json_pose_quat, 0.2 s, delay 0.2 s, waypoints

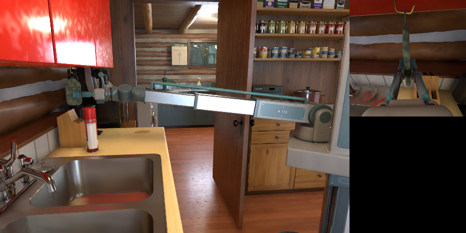R 1061 606 1190, 77 64 0, 64 -77 0, 11. Base. Camera 133 1309 1300, 47 -86 -20, -88 -48 0
{"arm": {"position": [1.061, 0.606, 1.190], "rotation": [0.238, -0.665, -0.239, -0.666], "gripper": 0.011}, "base": [0.000, 0.000, 0.000]}

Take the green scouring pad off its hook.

{"arm": {"position": [1.062, 0.605, 1.196], "gripper": 0.000}}
